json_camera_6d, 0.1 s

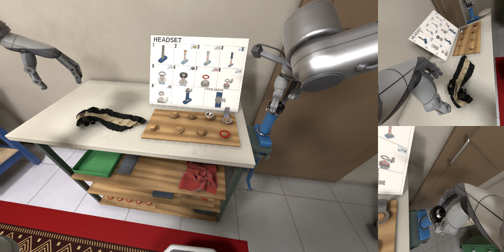R 281 -69 456, 0 75 67, 72 -46 52, 51, tips 13 17 134, 26 84 136, 7 84 136, -11 43 70. L -435 -148 483, 0 74 67, -82 38 -42, 81, tips 11 -2 134, 25 -100 136, 7 -100 135, -11 -100 131. Base. Head 5 42. Camera 391, 0 -74 -67
{"right": {"position": [0.281, -0.069, 0.456], "rotation": [-0.694, -0.480, 0.537, 0.720, -0.463, 0.517], "gripper": 0.051, "thumb": [0.013, 0.017, 0.134], "index": [0.026, 0.084, 0.136], "middle": [0.007, 0.084, 0.136], "ring": [-0.011, 0.043, 0.070]}, "left": {"position": [-0.435, -0.148, 0.483], "rotation": [0.570, 0.553, -0.607, -0.821, 0.382, -0.424], "gripper": 0.081, "thumb": [0.011, -0.002, 0.134], "index": [0.025, -0.100, 0.136], "middle": [0.007, -0.100, 0.135], "ring": [-0.011, -0.100, 0.131]}, "base": [0.000, 0.000, 0.000], "head": [0.088, 0.732]}

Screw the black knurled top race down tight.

{"right": {"position": [0.283, -0.068, 0.457], "rotation": [-0.942, -0.227, 0.246, 0.335, -0.626, 0.705], "gripper": 0.050, "thumb": [0.013, 0.018, 0.134], "index": [0.026, 0.084, 0.136], "middle": [0.007, 0.084, 0.136], "ring": [-0.011, 0.043, 0.071]}, "left": {"position": [-0.433, -0.149, 0.483], "rotation": [0.570, 0.554, -0.607, -0.821, 0.381, -0.425], "gripper": 0.081, "thumb": [0.011, -0.001, 0.134], "index": [0.025, -0.100, 0.135], "middle": [0.007, -0.100, 0.135], "ring": [-0.011, -0.100, 0.131]}, "base": [0.000, 0.000, 0.000], "head": [0.089, 0.731]}
